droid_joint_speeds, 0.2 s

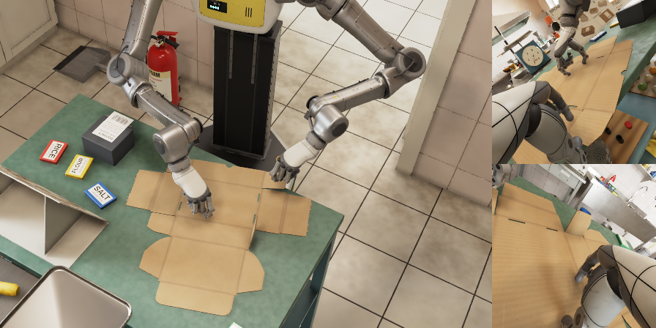R joints 49 12 -50 77 45 -60 2, 686 82 832, 1 1 -100, 56 83 1, 38, tips 13 14 127, 16 88 129, 6 47 80, -11 44 71. L joints 6 63 -29 125 51 -44 11, 513 297 854, 8 -13 -99, -79 60 -14, 15, tips 17 -31 121, 17 -78 123, 6 -47 80, -11 -43 71. Torso joints 754. Base. Camera 1778 467 2362, -64 -15 -75, -28 96 5

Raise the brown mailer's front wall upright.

[0.00, 0.00, 0.00, 0.00, 0.00, 0.00, 0.00, 0.58, 0.000, -0.005, -0.002, 0.000, 0.000, 0.000, 0.000, 0.000, 0.000, 0.000, 0.000, 0.000, -0.52, -0.28, 0.19, 0.05, -0.79, 0.26, 0.14, 0.79, -0.003, 0.020, 0.000, 0.000, 0.000, 0.000, 0.000, 0.000, 0.000, 0.000, 0.000, 0.000, 0.001, 0.000, 0.000, 0.00]
